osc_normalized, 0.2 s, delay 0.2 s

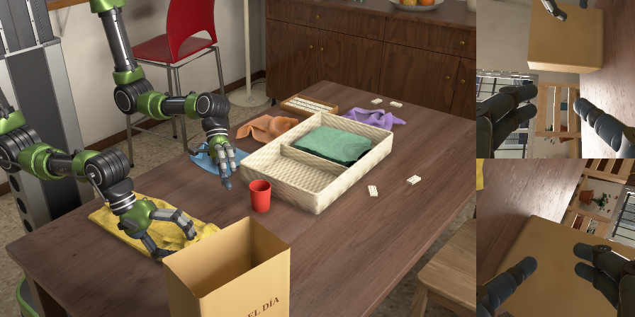R 723 -105 146, 82 38 -43, 23 47 85, 38, tips 0 -28 145, 12 27 146, -12 27 146. L 657 113 186, 80 -59 -12, -11 5 -99, 38, tips 0 28 145, 12 -27 147, -12 -27 146. Base. Camera 1406 -639 864, -59 63 -51, 74 67 -4

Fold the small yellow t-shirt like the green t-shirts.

[-0.026, 0.035, -0.019, -0.110, -0.018, 0.172, 0.39, 0.000, 0.000, 0.000, 0.000, 0.000, 0.000, 0.000, 0.000, 0.000, 0.015, -0.035, -0.015, 0.164, -0.091, -0.137, 0.40, 0.000, 0.000, 0.000, 0.000, 0.000, 0.000, 0.000, 0.000, 0.000, 0.000, 0.000, 0.000]
